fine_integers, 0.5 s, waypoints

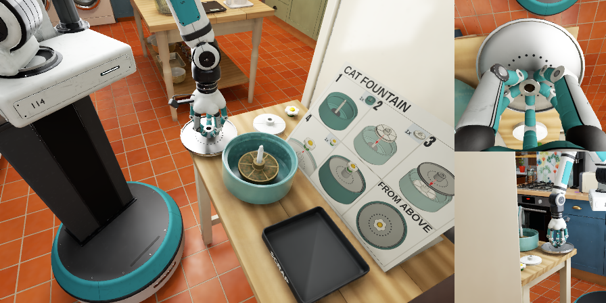R 357 290 39, 0 0 -100, 0 100 0, 25, tips 0 -21 146, 20 -5 146, 12 16 145, -13 17 145, -21 -5 146. Base. Camera 761 -185 573, -40 58 -71, 81 58 2
35664,29030,3944,-34,-31380,34,2503,0,-2070,14568,1998,-521,14585,1161,1559,14498,-1279,1717,14521,-2066,-514,14602,0,0,0

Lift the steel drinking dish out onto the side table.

35583,28965,2763,-34,-31404,-8,1003,0,-650,13749,-195,98,13281,-130,71,13407,39,140,13424,145,-120,13292,4,2,5
